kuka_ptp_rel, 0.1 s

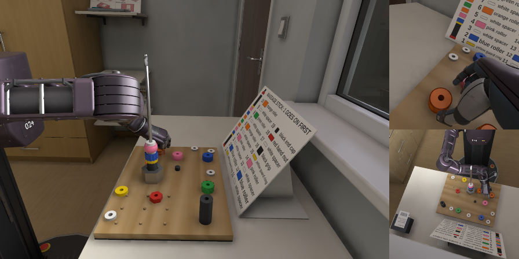R joints 95 11 -117 113 37 -64 137, 461 108 63, 3 39 -92, 100 -9 -1, 33, tips 13 8 104, 12 71 105, 6 36 62, -8 34 55, -18 32 50. Torso joints 536. Base. Camera 450 -653 472, 17 90 -41, 98 -17 2

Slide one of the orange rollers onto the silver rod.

PTP_REL {A1 -1.26, A2 -0.46, A3 0.24, A4 -0.96, A5 -0.70, A6 -0.20, A7 -0.29}
GRIP(29.9)
SET_middle({middle_x -1.0, middle_y 0.0, middle_z -0.1})
SET_ring({ring_x 0.0, ring_y -1.0, ring_z -0.1})
